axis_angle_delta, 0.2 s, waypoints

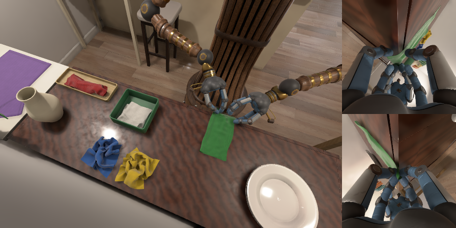R 559 -8 12, 65 56 -51, -74 59 -30, 9, tips 0 -15 175, 14 0 175, -1 13 175, -12 -1 174. L 563 68 11, 58 -67 -46, 81 52 26, 49, tips 0 34 179, 35 0 179, 0 -35 179, -35 0 179. Base. Camera 1036 -112 745, -44 -15 -88, -35 93 2

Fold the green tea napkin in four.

right position: 0.0 0.0 0.0; gripper: 0.0; thumb: 0.0 0.2 -0.1; index: -0.4 0.0 -0.2; middle: 0.1 -0.4 -0.2; ring: 0.1 0.0 0.0
left position: -0.1 -0.9 0.0; gripper: 4.4; thumb: 0.0 -0.2 0.0; index: -0.2 0.0 0.0; middle: 0.0 0.3 0.0; ring: 0.3 0.0 0.0
